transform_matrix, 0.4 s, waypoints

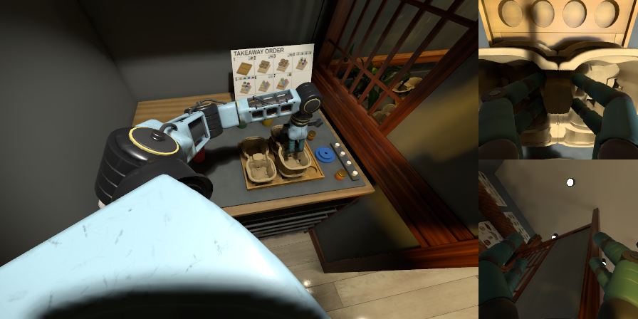R 369 -228 1410, 10 33 94, 4 -94 33, 85, tips 18 -50 131, 19 50 131, -19 50 131, -19 -50 131. L 518 263 958, 0 0 -100, -49 -87 0, 32, tips 19 24 130, 19 -25 130, -19 -24 130, -19 24 131. Base. Head 51 55. Camera 99 57 1478, 36 44 -82, 78 -63 0
right matrix: -0.995 0.039 0.096 0.369 -0.005 -0.944 0.329 -0.228 0.103 0.327 0.940 1.410; gripper: 0.085; thumb: 0.018 -0.050 0.131; index: 0.019 0.050 0.131; middle: -0.019 0.050 0.131; ring: -0.019 -0.050 0.131
left matrix: 0.871 -0.491 -0.001 0.518 -0.491 -0.871 0.002 0.263 -0.002 -0.001 -1.000 0.958; gripper: 0.032; thumb: 0.019 0.024 0.130; index: 0.019 -0.025 0.130; middle: -0.019 -0.024 0.130; ring: -0.019 0.024 0.131
base: 0.000 0.000 0.000
head: 0.891 0.961

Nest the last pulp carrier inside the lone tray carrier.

right matrix: -0.995 0.039 0.096 0.370 -0.005 -0.944 0.329 -0.228 0.103 0.327 0.939 1.410; index: 0.019 0.051 0.131
left matrix: 0.871 -0.491 0.003 0.518 -0.491 -0.871 -0.001 0.263 0.003 -0.001 -1.000 0.911; gripper: 0.017; thumb: 0.019 0.017 0.129; index: 0.019 -0.014 0.127; middle: -0.019 -0.014 0.127; ring: -0.019 0.013 0.127
